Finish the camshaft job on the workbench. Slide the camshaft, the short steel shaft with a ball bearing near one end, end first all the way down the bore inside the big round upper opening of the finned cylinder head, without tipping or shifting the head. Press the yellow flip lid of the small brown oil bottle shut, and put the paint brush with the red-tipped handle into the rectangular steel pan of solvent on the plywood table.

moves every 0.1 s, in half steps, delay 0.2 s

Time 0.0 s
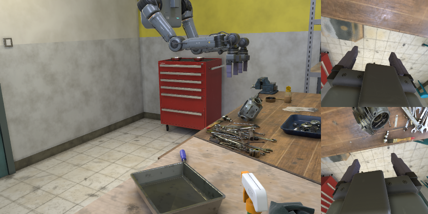C514 R608570698500600500443500418094e529520741 L655580810500600500443500418094e576535853

hold
B504497495
B515490482
B528481466
B536474455
B538473453
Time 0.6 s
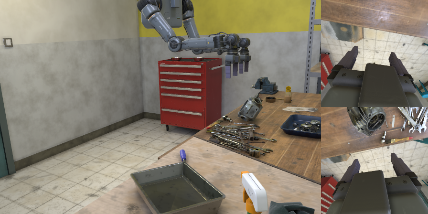C514 R605571691500600500440500420094e528520737 L656581801500600500440500420094e577535849

B533477460
B521485473
hold
hold
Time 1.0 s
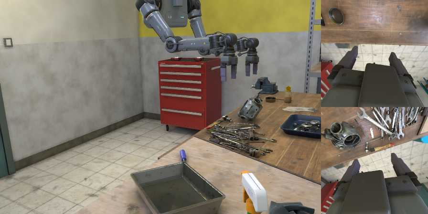C514 R593570659500600500430500428094e522520718 L658580762500600500430500428094e586535821

hold
hold
hold
hold
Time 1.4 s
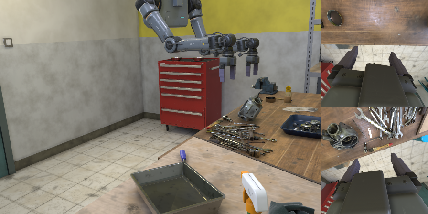C514 R592571660500600500430500429094e521520715 L657581762500600500430500429094e587535818

hold
hold
hold
R500506500e500506500 L500506500e500506500
R500520500e500520500 L500520500e500520500
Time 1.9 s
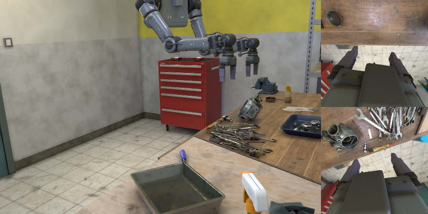C514 R592570659500600500430500429094e521520715 L657580761500600500430500429094e587535818

R500538500e500534500 L500538500e500534500
R500548500e500542500 L500548500e500542502
R500550500e500544500 L500550502e500544502
R500544500e500544500 L500546500e498542500
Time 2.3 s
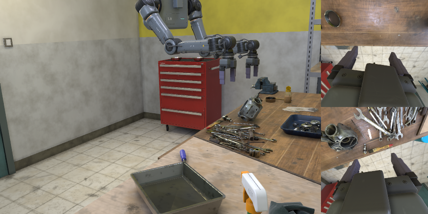C514 R592575659500600500430500429094e521524715 L657585761500600500430500429094e587539818

R500540500e500542500 L498542500e500542500
R500532500e500542500 L500532500e500542500
R500518500e500530500 L500516500e500530498
hold
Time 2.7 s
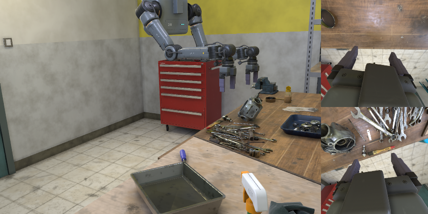C514 R592585659500600500430500429094e521534715 L657596761500600500430500429094e587548818

hold
hold
hold
R499514510494502494460
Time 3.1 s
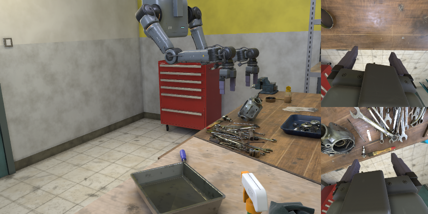C514 R592587659500600500430500429094e521537715 L657597761500600500430500429094e587552818

R498528524485504489460
R495546542475508482460
R496558554466510474500
R494564563464510470460
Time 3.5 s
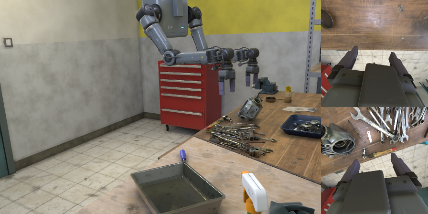C514 R592590661504600495429499430094e517541719 L657597761500600500430500429094e587552818

R495564565464512470460
R497564564462512469500
R495562565462510469500
R493562567464510470500e460506503
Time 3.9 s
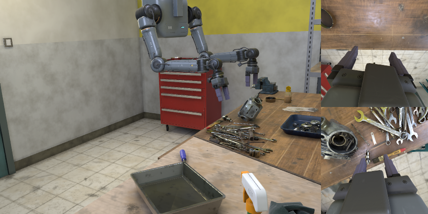C514 R591603674522592468422497437045e496552727 L657598762500600500430500429094e587552818

R493560565464510470500
R494550557468510474500 L502500502
R493538543473508480500
R498526528481506485500
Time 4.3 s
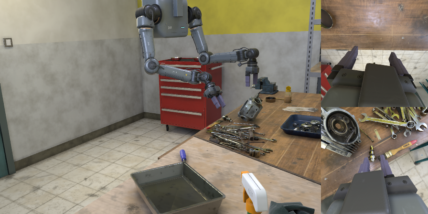C514 R589617689537572442417498444034e486554727 L657598761500600500430500429094e587552818

R497516518487504491500
R499506508
hold
hold
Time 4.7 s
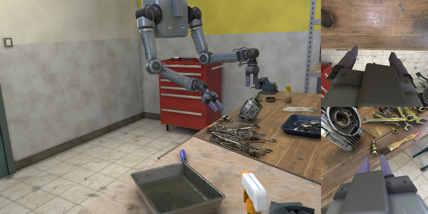C514 R588623696542558430414500448034e490555735 L657598762500600500430500429094e587552818

hold
hold
R505512492
R511522483
